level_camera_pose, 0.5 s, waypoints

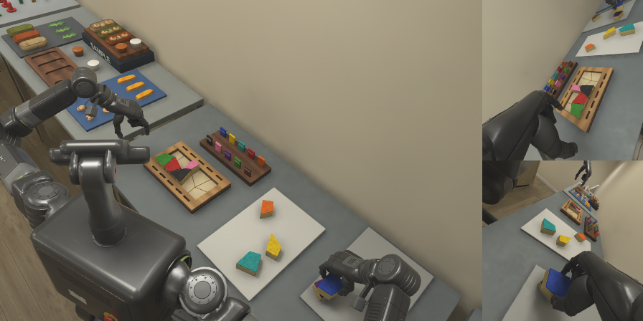R 297 896 413, 0 100 0, -64 0 77, 27, tips 15 18 125, 15 75 125, 6 44 67, -10 40 59, -21 40 54. L -303 807 866, 1 100 0, -98 1 -21, 46, tips 15 -5 125, 15 -89 126, 6 -43 74, -10 -41 65, -22 -40 59. Base. Camera 986, 4 73 69, 100 -6 0
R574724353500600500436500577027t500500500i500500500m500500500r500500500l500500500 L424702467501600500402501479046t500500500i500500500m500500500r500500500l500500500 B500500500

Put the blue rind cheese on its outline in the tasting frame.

R547724381500600500470500595012t500511498i501490498m500501496r500502497l500502497 L389702468500600500434501425046l500501501
